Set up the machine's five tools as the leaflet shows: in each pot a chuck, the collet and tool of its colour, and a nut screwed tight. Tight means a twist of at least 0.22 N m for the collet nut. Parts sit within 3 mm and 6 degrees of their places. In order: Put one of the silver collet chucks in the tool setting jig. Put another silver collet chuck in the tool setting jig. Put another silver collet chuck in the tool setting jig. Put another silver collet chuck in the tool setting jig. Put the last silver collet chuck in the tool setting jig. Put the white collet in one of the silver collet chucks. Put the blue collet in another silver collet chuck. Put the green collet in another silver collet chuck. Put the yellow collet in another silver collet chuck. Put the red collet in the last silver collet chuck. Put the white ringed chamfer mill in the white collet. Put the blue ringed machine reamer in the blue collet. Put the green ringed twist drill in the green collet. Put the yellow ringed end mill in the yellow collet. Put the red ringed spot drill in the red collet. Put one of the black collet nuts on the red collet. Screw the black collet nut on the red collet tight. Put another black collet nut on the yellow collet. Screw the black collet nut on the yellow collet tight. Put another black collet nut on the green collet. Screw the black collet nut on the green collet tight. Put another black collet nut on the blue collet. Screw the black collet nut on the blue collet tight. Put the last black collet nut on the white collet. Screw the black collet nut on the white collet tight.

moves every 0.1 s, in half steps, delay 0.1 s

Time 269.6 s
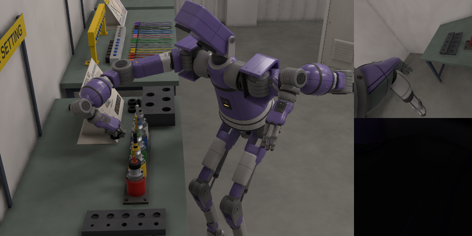C530 R430771694510592539597500475042t515517624i524575625m506575625r490542556e436718740 L584723601500600500554500584096t515512623i521394624m504394625r487393622e656698662

R523408454502552499500e495464522
R527412449499554498500e496466527
R529414446499556498500
R533420443500556500500
R534424438500556500500
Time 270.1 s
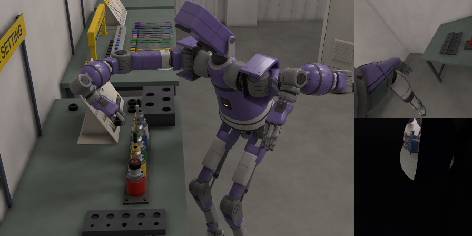C530 R437747680528591530573500432042t515517624i524575625m506575625r490542556e435709746 L584723601500600500554500584096t515512623i521394624m504394625r487393622e656698662

R538430433500554500500
R542436428500552500500e502468503
R544444424497552499500e502466499
R547460418497548499500e505470485
R547482418500544500500e506480480
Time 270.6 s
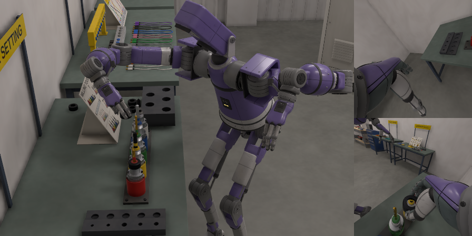C530 R449730660539591513533500405042t515517624i524575625m506575625r490542556e435701746 L584723601500600500554500584096t515512623i521394624m504394625r487393622e656698662

R539516432500536500500e504492483
R527544454498528501500
R514552477498518501500
R505544492498510501500
R499524498
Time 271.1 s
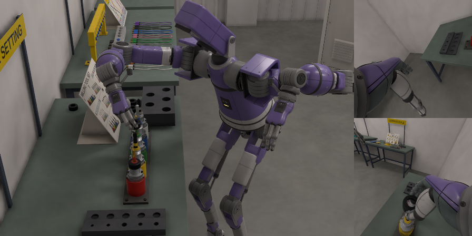C530 R457736647541591503507500400042t515517624i524575625m506575625r490542556e436702744 L584723601500600500554500584096t515512623i521394624m504394625r487393622e656698662

R500508500500502500500
hold
R500500500
hold
Rt503521496m500490498r500501500
hold
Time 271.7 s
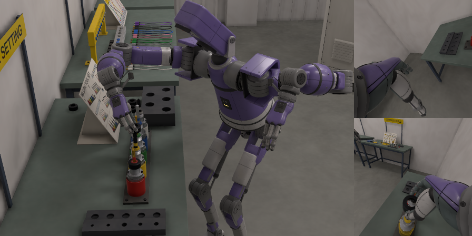C530 R457738647541591502506500400042t515517624i524575625m506575625r490543556e436702744 L584723601500600500554500584096t515512623i521394624m504394625r487393622e656698662

hold
R498502504498500501500
R495506508
R497522507
R499538503
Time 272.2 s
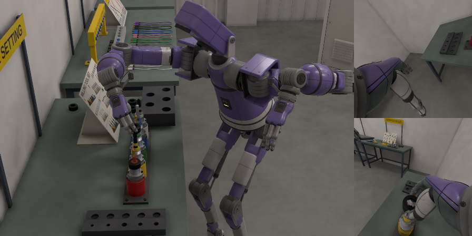C530 R456740648540592501506499400042t516517624i524575625m506575625r490543556e435703745 L584723601500600500554500584096t515512623i521394624m504394625r487393622e656698662

R500552500
R500558500501500502500e498520501
R500560500e499518498
R500552500e500518496
R500544500e500516500
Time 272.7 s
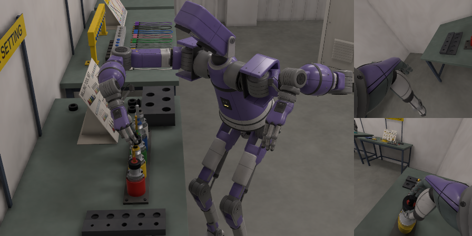C530 R456755648540592502506500400042t516517624i524575625m506575625r490543556e435709745 L584723601500600500554500584096t515512623i521394624m504394625r487393622e656698662

R500532500
R500526500
R500520500
R500518500
R500514500
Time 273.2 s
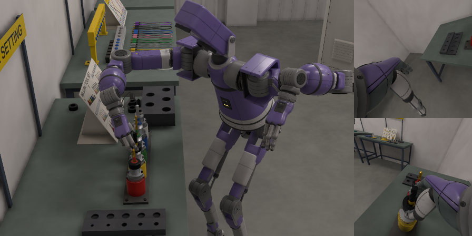C530 R456762648540592502506500400042t516517624i524575625m506575625r490543556e435712745 L584723601500600500554500584096t515512623i521394624m504394625r487393622e656698662

R500508500
hold
hold
R499504503500522500500
R499504503500544500500
R499504506500556500500
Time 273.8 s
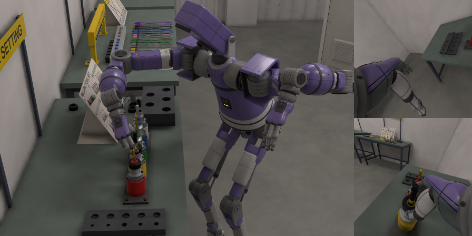C530 R456763648540592497495499400042t517517624i524574625m506574625r490543556e435710748 L584723601500600500554500584096t515512623i521394624m504394625r487393622e656698662

R502504506500560500500
R503504505502560499500t500521495e500492514
R502506503502558499500t500511498i499495499m500495499
R502504503500556500500t501500500i500501500m500499500
R501504502503530501500t501499500m500501500
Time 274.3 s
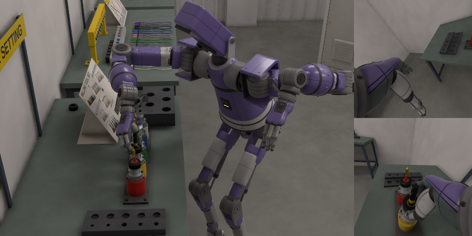C530 R457763649533592478445500416043t516516624i525574625m506575625r490543556e434708752 L584723602500600500554500584096t515512623i521394624m504394625r487393622e656699662

R499504498511488498500t501499500i500502500m500502500
R497502495517454496500t501498500i500502500m500502500
R497498492518438498500t500497500i500502500m500502500
R499498491519432500500t499496500i500504500m500505500r500498504
R502498489517422501500t499498500i499504500m500504500r500497506e507538436
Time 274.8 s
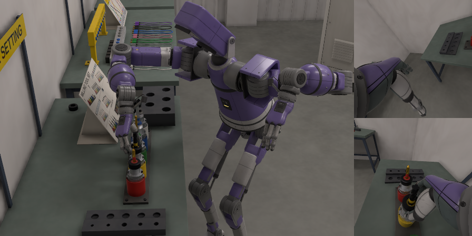C530 R456764648537593498468511406050t517513624i525578625m506578625r490543556e435706745 L584723601500600500554500584096t515512623i521394624m504394625r487393622e656699662

R503498491510410501500t499500500r500498507e512560426
R504502495504400500500t499501500i499501500r500499506
R505502497501394502500r500500504
R507500496498392501500t499505500i500495500m500495500r500500503
R508498497500390500500
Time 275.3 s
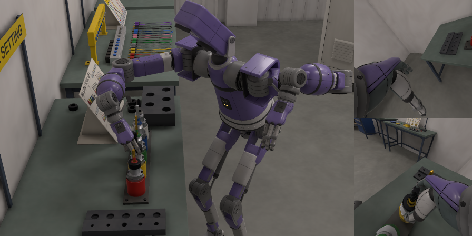C530 R456764648520593532552517416054t515512624i524581625m506581625r490540565e442717721 L584723601500600500554500584096t515512623i521394624m504394625r487393622e656698662

R506500498501400502500t500505500i500495500m500495500e559490396
R506498498501420502500t501500500i500500501m500499500
R503498501499446503500t500507499i500498500m500497499r500500499
R500500500499474503500t500515498i499494499m500494498r500500497
R498500501501492502500t501520496i499490498m500490497
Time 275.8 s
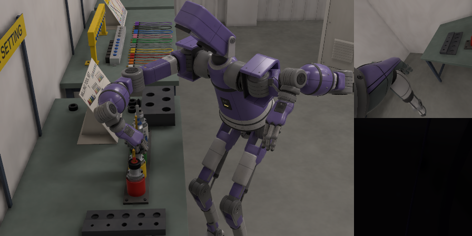C530 R457763647495593537594517472046t516516624i524577626m506577625r490541565e453715704 L584723601500600500554500584096t515512623i521394624m504394625r487393622e656698662

Rr500500497
Rt501519496i499489498m500488497r500500497
R497500499500508500500
R497502499500526500500r500500497
R496502500501550502500
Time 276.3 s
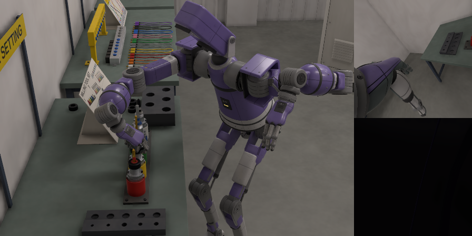C530 R457763647496593537593517468043t516518624i524576625m506577625r490541561e451716705 L584723601500600500554500584096t515512623i521394624m504394625r487393622e656698662

R493502500501578502500r500501497e449498576
R491502501500596500500
R491502504498602501500
R492502505500602500500t501520496m499489498r500501498
R492502505500602500500e468484594
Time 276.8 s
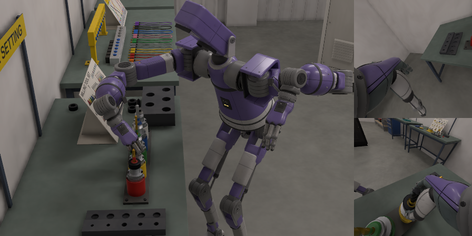C530 R457764648522593530545518412043t516518624i524576625m507576625r490542557e439716729 L584723601500600500554500584096t515512623i521394624m504394625r487393622e656698662

R493500507500600500500e478472583
R495500508500598500500
R497502507500590500500
R497502507500590500500
R499502506500588500500e499500513
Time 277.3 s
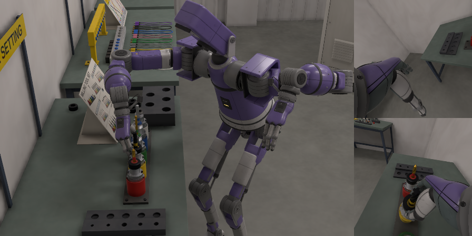C530 R457764648537593505469517407043t515517624i524576625m506576625r490542556e435710743 L584723601500600500554500584096t515512623i521394624m504394625r487393622e656698662

R500502507500592500500
R502502506502598499500
R503502505502600499500
R503500505500602500500t501519497i499492499m500491498r500501500e514496429
R504500502500586500500t500509499i499496500m500496499
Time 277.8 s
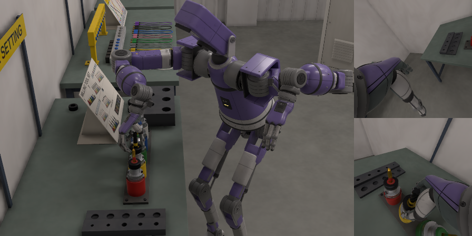C530 R457764649525593472405517472043t516517624i524575625m506576625r490542556e436710736 L584723601500600500554500584096t515512623i521394624m504394625r487393622e656698662

R503500501502562499500t501500500i500501500m500501500r500499500
R500500500502524499500t501500500i500502500r500499500
R497500499500480500500t501499500i500502500m500502500
R496500498500442500500t501499500i500503500m500502500e486494549
R495502496502416499500t500497500i500504500m500504500
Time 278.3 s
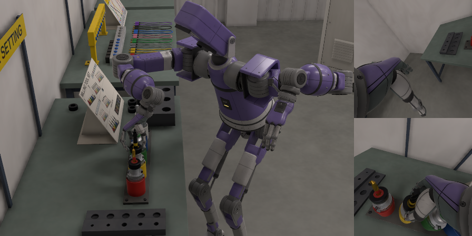C530 R457764649518593467402517495048t516514625i524577625m506578625r490542556e437710734 L584723601500600500554500584096t515512623i521394624m504394625r487393622e656698662

R495500496502402499500i500503500
R495500496499398498500e491500556
R497498495499400498500r500499504
R497498492497404499500r500499505
R500498493497408499500t499501500i500501500r500499505
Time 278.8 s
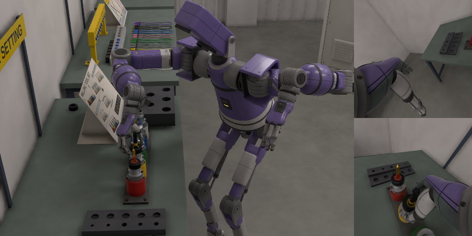C530 R457764649537593494442518421054t516511625i524580625m506581625r490541558e435711745 L584723601500600500554500584096t515512623i521394624m504394625r487393622e656698662

R500498493499408498500r500499506
R500500493499408498500r500499505
R502500492499402498500
R503500493499402498500r500500502e522514417
R506498494499398498500
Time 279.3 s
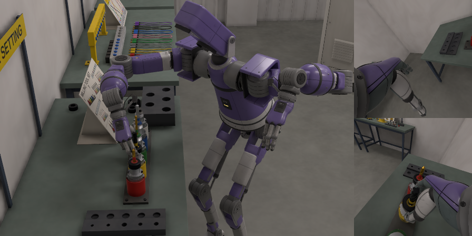C530 R456764648529592525524518405054t515512625i524581625m506581625r490540565e438716730 L584723601500600500554500584096t515512623i521394624m504394625r487393622e656698662

R507498496498400501500t500504500i500495500m500496500
R508502497498398501500t500505500m500495500
R506500498500408500500i500495500m500495500
R504500500501426502500t500500499i499500500m501500500
R503500501501450502500t500506499i499497500m500497499r500500499e536486453
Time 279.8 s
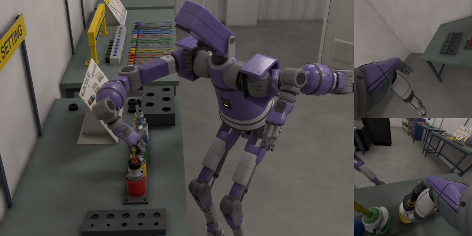C530 R457764647501593537589516458046t515516625i524578625m506578625r490540566e451717706 L584723601500600500554500584096t515512623i521394624m504394625r487393622e656698662

R501500502501476502500t501514497i499493499m500494498r500500497
Rt501520497i500490499m500490498
Rr500500497
Rt501520497i499489499m500489498r500500497
R500500500500508500500t501519496i499489498
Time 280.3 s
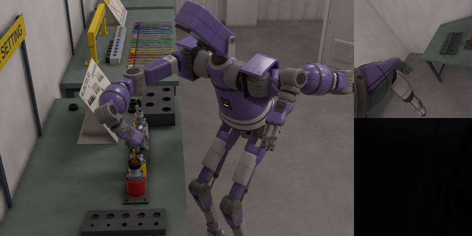C530 R457764647494593537595517472044t515518624i524577625m506578625r490540563e453715703 L584723601500600500554500584096t515512623i521394624m504394625r487393622e656698662

R498502501500526500500r500500497
R496502500501550502500t502520496r500500497
R493502500501576502500
R492502503500594500500r500501498e442504599
R491502504498600501500e447496606
